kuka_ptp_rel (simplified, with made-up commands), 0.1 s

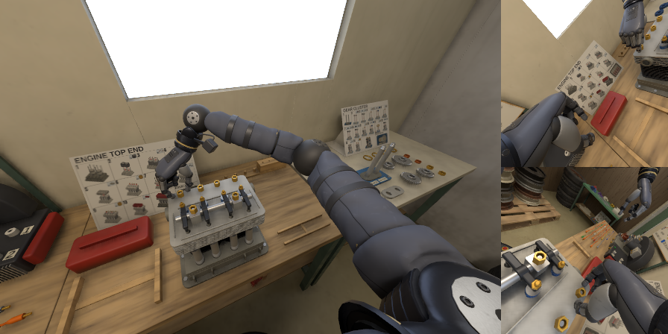R joints 84 19 -72 78 108 -79 -46, 527 26 252, 0 0 -100, -24 97 0, 17, tips 15 25 124, 15 69 125, 6 43 74, -10 40 66, -22 39 59. L joints 113 83 -87 110 99 -76 5, 470 370 351, 0 0 -100, -91 42 0, 15, tips 14 -26 125, 15 -67 126, 6 -44 74, -10 -40 66, -21 -39 60. Torso joints 679. Base. Head -23 39. Camera 129 -33 622, 72 -31 -63, -39 -92 0

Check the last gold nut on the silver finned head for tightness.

R: PTP_REL {A1 0.00, A2 0.43, A3 -0.12, A4 0.86, A5 -0.58, A6 0.84, A7 1.72}
R: GRIP(15.8)
R: SET_thumb({thumb_x -0.1, thumb_y 1.1, thumb_z 0.0})
L: PTP_REL {A1 -0.01, A2 0.04, A3 0.00, A4 -0.02, A5 0.02, A6 0.01, A7 -0.05}
